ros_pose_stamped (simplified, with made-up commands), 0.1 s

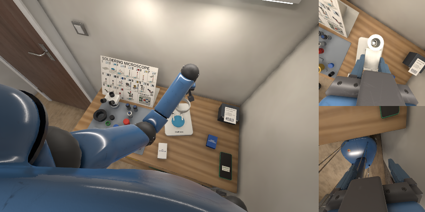R 137 -223 147, 5 0 -100, 0 -100 0, 94. L 609 45 274, 25 8 -96, 32 -95 0, 42. Base. Camera 96 19 941, 49 16 -86, 30 -95 0
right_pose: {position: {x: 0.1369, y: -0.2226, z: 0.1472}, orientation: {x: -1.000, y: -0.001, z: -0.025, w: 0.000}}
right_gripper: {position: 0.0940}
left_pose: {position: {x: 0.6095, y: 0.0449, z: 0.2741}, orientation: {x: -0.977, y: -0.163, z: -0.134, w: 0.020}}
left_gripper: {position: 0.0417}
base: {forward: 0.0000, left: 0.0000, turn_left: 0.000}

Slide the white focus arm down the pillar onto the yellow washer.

right_pose: {position: {x: 0.1362, y: -0.2220, z: 0.1475}, orientation: {x: -1.000, y: -0.001, z: -0.025, w: 0.000}}
left_pose: {position: {x: 0.6088, y: 0.0455, z: 0.2584}, orientation: {x: -0.977, y: -0.163, z: -0.135, w: 0.019}}
left_gripper: {position: 0.0316}
base: {forward: 0.0001, left: 0.0000, turn_left: 0.000}
